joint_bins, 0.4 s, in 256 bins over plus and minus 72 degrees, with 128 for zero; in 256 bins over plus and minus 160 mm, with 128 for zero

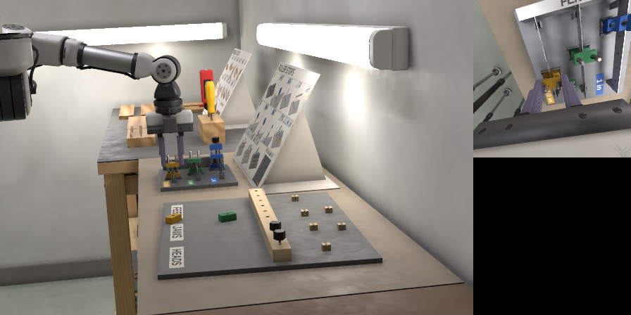R joints -101 103 98 114 82 77 -101, 562 320 58, 0 0 -100, 100 0 0, 31. Torso joints 620. Base. Camera 511 -1314 404, 12 97 -21, 99 -14 -5

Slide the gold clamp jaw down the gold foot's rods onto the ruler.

128 128 128 128 128 128 128 107 128 128 128 128
